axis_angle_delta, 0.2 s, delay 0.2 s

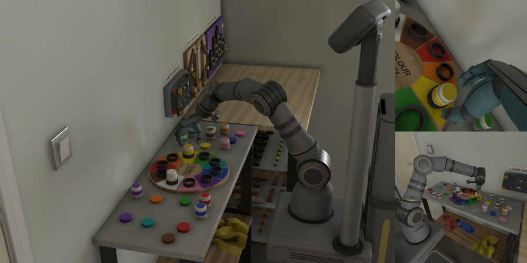R 523 -189 70, 2 1 -100, 96 26 2, 49, tips 13 8 105, 18 70 106, 3 70 105. Base. Camera -4 1459 952, 26 -86 -44, -96 -27 -4

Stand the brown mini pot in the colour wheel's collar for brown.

position: -1.8 -8.9 1.1; rotation: -0.01 0.04 -1.00 12.4; gripper: 5.0; thumb: 0.0 0.0 0.0; index: 0.0 0.0 0.0; middle: 0.0 0.0 0.0
base: 0.0 0.0 0.0
